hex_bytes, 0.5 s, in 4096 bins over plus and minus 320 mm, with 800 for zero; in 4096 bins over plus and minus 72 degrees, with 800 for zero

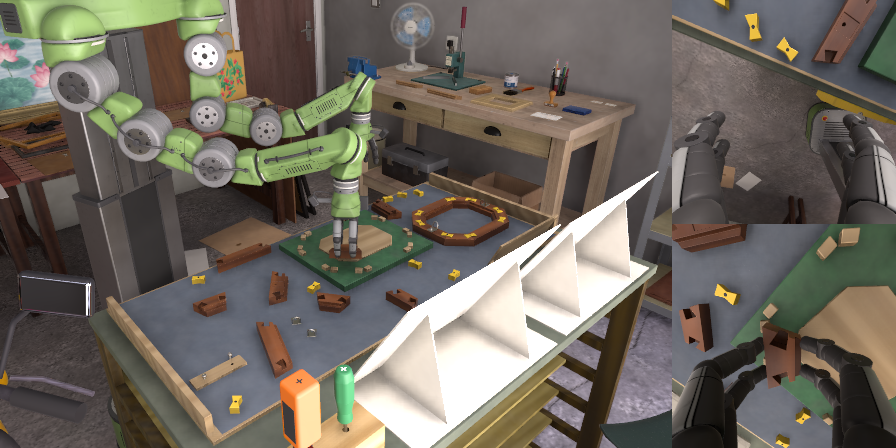R 13 675 1169, -1 100 -9, 8 9 99, 35, tips 18 -26 146, 18 25 146, -18 25 146, -18 -25 146. L 67 646 1633, 0 100 0, -50 0 -87, 126, tips 18 74 147, 18 -74 147, -18 -74 147, -18 74 147. Base. Camera 1633, -1 46 89, 100 2 0

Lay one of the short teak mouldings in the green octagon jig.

7F17F983180180581CD75800800800800800800800800800800800800800800800800800800000800800800800800800800800800800800800800800800
